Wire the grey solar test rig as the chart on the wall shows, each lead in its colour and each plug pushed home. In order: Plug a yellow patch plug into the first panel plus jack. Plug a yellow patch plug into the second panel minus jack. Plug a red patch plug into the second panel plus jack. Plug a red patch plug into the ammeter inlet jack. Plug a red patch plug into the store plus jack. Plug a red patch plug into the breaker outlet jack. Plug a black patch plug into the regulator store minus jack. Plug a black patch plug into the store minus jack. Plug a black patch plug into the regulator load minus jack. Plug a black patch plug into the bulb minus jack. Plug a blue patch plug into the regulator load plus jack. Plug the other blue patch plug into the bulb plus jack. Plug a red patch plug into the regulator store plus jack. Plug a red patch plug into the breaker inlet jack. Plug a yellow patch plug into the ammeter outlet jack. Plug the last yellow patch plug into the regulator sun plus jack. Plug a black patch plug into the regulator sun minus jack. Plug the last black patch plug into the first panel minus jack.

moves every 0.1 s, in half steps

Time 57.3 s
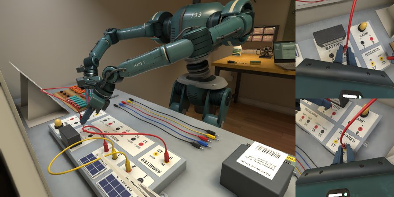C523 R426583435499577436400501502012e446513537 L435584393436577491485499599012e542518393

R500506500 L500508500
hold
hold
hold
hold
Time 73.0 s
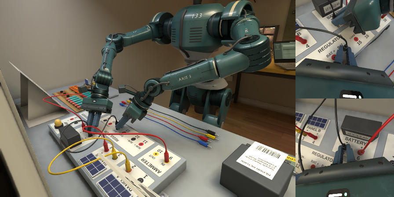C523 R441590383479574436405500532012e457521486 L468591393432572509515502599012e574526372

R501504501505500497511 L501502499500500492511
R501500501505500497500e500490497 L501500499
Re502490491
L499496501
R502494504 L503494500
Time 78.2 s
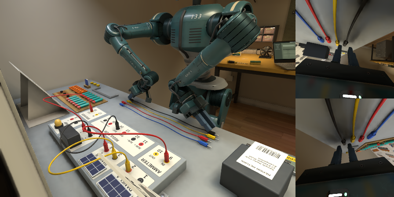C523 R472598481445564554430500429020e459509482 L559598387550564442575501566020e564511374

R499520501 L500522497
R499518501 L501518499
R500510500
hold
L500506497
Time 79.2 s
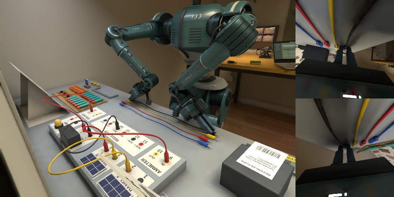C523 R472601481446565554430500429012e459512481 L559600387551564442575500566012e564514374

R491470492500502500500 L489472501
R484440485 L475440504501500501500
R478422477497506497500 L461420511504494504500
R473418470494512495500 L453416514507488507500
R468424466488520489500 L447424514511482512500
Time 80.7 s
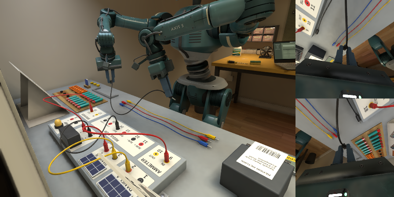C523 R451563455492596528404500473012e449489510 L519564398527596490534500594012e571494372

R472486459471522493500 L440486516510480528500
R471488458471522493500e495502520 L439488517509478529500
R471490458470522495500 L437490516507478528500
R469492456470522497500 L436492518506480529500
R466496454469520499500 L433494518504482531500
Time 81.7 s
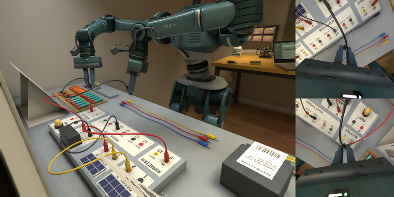C523 R433560429499595468400500503012e446495519 L481562407468595502505500600012e566498374

R463514448463500502500 L427514512501500538500
R462518447462498501500 L424520513501500538500
R462526444462498501500 L421528513502500537500
R460542443467500500500 L419542513503500532500
R460556443473500500500e504556466 L420558514503500527500e460556526
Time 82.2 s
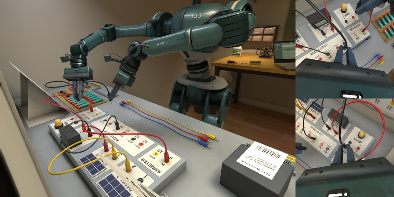C523 R422568415499580440400501503012e445508518 L459570410440580503505500600012e560509376

R469566456483500501500 L440568510501500517500e466546526
R480566471 L462568506e473542524
R492556485 L482556502
R498540493 L493544502
R501522499 L497524500
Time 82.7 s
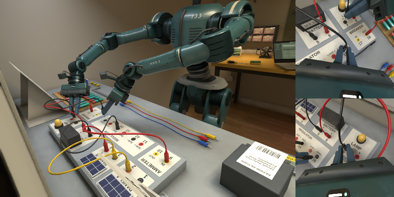C523 R417583409498576436400500503012e447519510 L452585412436577504505500600012e554520382

L500508500
hold
R500500500
hold
hold
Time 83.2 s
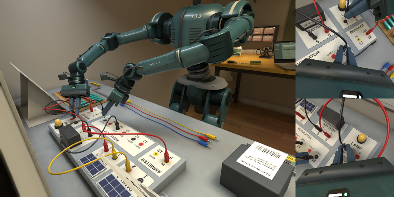C523 R417583409498577436400500503012e447520510 L452585412436577503505500600012e553520382

hold
hold
hold
hold
hold
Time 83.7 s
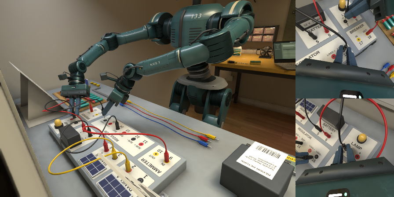C523 R417583409498577436400500503012e447520510 L452585412436577503505500600012e553520382

hold
hold
hold
hold
R500508503499498499500 L501508499499500501500
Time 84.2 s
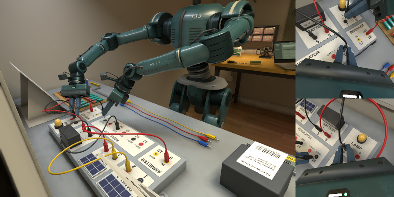C523 R417583409498576436400500503012e447520510 L452585412436576503505500600012e553520382

R500516503500498497500 L503516497
R500522503500500497500 L503524497500500503500
R500522500 L501522499
R500516500 L500514500
L500508500499500499500
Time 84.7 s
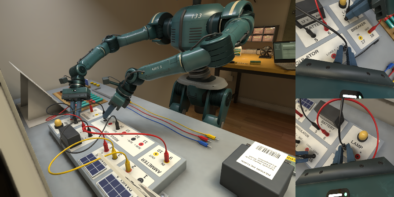C523 R417587410499576435400501503012e448523510 L452589411434575503505500600012e554524382

hold
hold
hold
R501514499 L499516499
R501522499 L499524499
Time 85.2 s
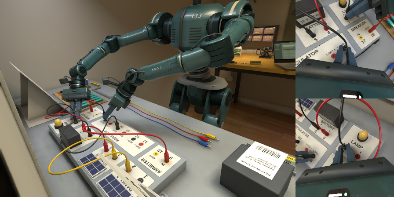C523 R417588410499576435400501503012e448523510 L452590411434575503506501600012e554524382

R501528499 L499526499
R501530499 L500530497
R501536499 L500536497
R501540499e508512488 L500542497e495510512
R501534499e508506488 L501536499
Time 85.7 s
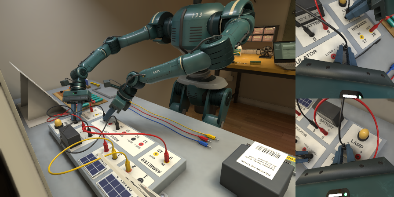C523 R417590410498575434400500503012e449525509 L452591411432573503506501600012e554526383

L501534499
hold
hold
hold
R501518499 L501518499
R501504499505500497511 L501504499500500492511
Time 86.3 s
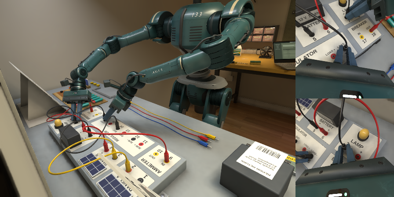C523 R417590410499575434400501503012e449525509 L452592411433574503506501600014e554526383

R501502499 L501500499
R501500499503500500500
hold
R500494503 L503494500
R502470515 L518470498
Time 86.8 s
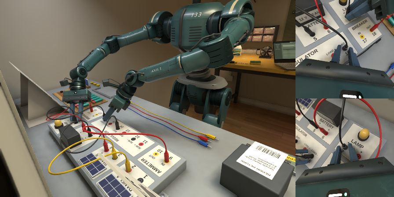C523 R417589410499576435400501503023e449524509 L453590411435576503506501600023e554524383

R506444532 L535442494
R512428546504498501500 L555428487501502496500
R520428553511496499500e487440553 L568428481501504490500e550440459
R527436554520492499500e492438539 L577436475498508482500e552432463
R530448554528488501517 L581448473496512472517e544434472
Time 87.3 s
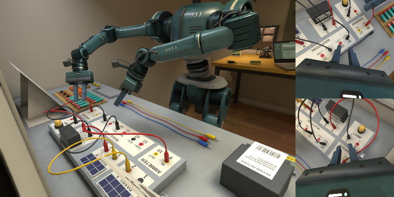C523 R423571423502582443400501499023e445510522 L470572406443582505510501600023e566511373

R529462548533484502500e498470509 L575462473495516466500e533444484
R528470544534482501500e501464493 L567472474495518466500e512472495
R526478540536482502500 L561480477494518465500e514466496
R527482535534482504500 L561482477494518465500
R529488534533482505500 L560484476493518466500
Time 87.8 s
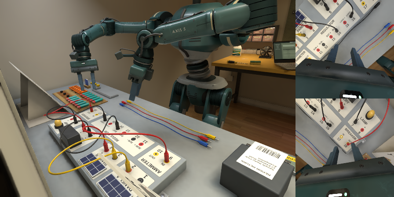C523 R431564434506596472402501482040e445500521 L488565400472596507526501597040e572499371

R527490535534482507500 L558490474490518467500
R529490534533482508500 L559494473488518468500
R529492534532482510500 L559494473488518468500
R532498534532482510500 L559496473487516470500
R530500532532482510500 L559500473484516470500e499476504
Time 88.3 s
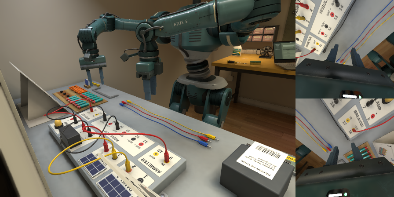C523 R439562443499600503406500465040e447494515 L504563393502600498542501591040e574495371

R530502532532482512500 L559504473484518470500
R529504531530482514500 L557504473484518470500
R529508531530482514500e510484468 L557508473483518471500
R528510528529482515500e511484467 L554510473482518473500
R528512525529482515500e512490463 L554512473480518471500
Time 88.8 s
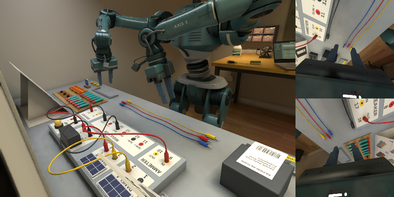C523 R447564452483594529414500450040e449490507 L520565385527594480557501582040e573491372

R528514525529482515500 L552514475479518473500
R525516526528482517500 L548518476479518473500
R525520526526482518500 L547520475477516474500
R525524523525482520500 L545524476478516477500
R527528521524482521500 L545528476478518477500
